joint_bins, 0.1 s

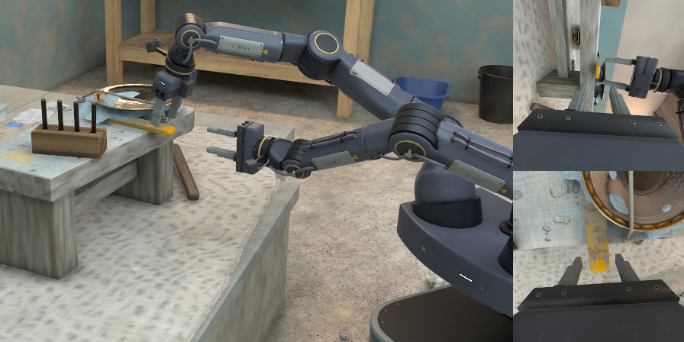R joints 35 48 43 33 117 -86 39, 600 -562 294, 17 -25 -95, -83 -55 0, 60. L joints -43 84 20 55 -3 -31 59, 524 -450 263, 58 -82 0, 0 0 100, 40. Torso joints 141. Camera 1256 1070 878, -45 -81 -38, -88 47 4

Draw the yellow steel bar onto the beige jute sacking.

129 130 128 129 128 131 129 140 128 128 128 128 128 128 128 92 128
